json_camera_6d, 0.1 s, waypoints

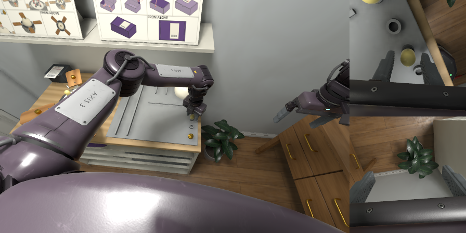R 419 18 467, 0 54 84, -98 -15 10, 110. L 99 -4 749, 1 54 84, 79 52 -34, 42. Base. Head 10 57. Camera 1495, 0 -54 -84
{"right": {"position": [0.419, 0.018, 0.467], "rotation": [-0.178, 0.827, -0.534, -0.984, -0.148, 0.099], "gripper": 0.110}, "left": {"position": [0.099, -0.004, 0.749], "rotation": [0.619, -0.662, 0.424, 0.786, 0.518, -0.339], "gripper": 0.042}, "base": [0.000, 0.000, 0.000], "head": [0.180, 0.994]}

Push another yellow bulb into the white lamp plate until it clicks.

{"right": {"position": [0.418, 0.018, 0.467], "rotation": [-0.178, 0.827, -0.533, -0.984, -0.147, 0.100], "gripper": 0.110}, "left": {"position": [0.099, 0.002, 0.757], "rotation": [0.611, -0.666, 0.428, 0.792, 0.513, -0.331], "gripper": 0.042}, "base": [0.000, 0.000, -0.001], "head": [0.181, 0.991]}
